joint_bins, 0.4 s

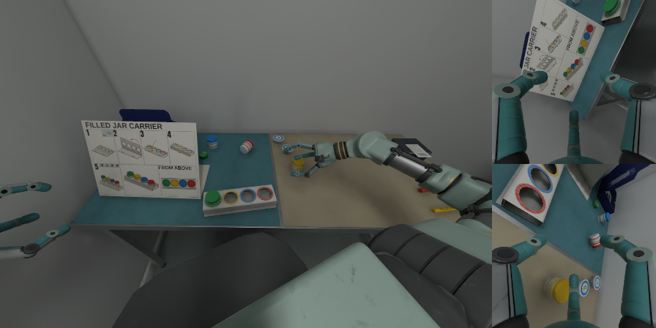R joints -28 73 22 112 126 -52 26, 437 -387 133, 58 60 -56, 81 -41 41, 90, tips 0 -55 147, 45 26 147, -45 26 147. L joints 57 94 -51 137 102 -44 78, 419 285 266, 62 -53 -57, -78 -47 -41, 90, tips 0 53 147, 46 -27 146, -46 -27 147. Torso joints 348. Base. Head -24 46. Camera 97 -33 583, 63 -28 -72, -41 -91 0

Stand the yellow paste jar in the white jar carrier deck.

127 118 146 85 150 98 109 151 128 132 128 126 126 128 130 127 128 128 128 128 128 128 128 128 162 128 128 128 128 128 128 128 128 128 128 128 128 128 128 128
